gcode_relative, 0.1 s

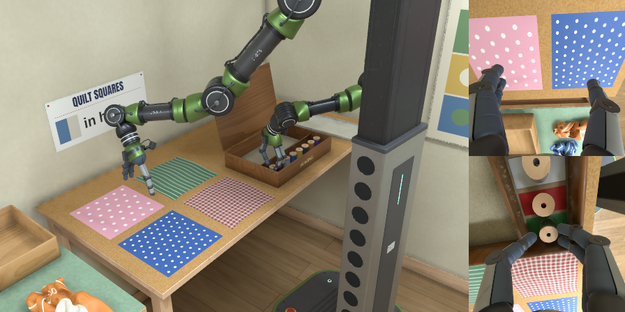R 326 69 76, -4 0 -100, -100 -5 4, 32, tips 0 -25 146, 12 24 147, -12 25 147. L 443 594 167, 0 0 -100, -100 0 0, 126, tips 0 75 145, 12 -74 147, -12 -74 147. Base. Camera -760 1213 965, 66 -58 -48, -67 -74 -4

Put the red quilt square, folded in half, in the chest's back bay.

T1 G91 G1 X0.1 Y0.1 Z12.7 A-0.1 B-0.6 C0.0 S32.4
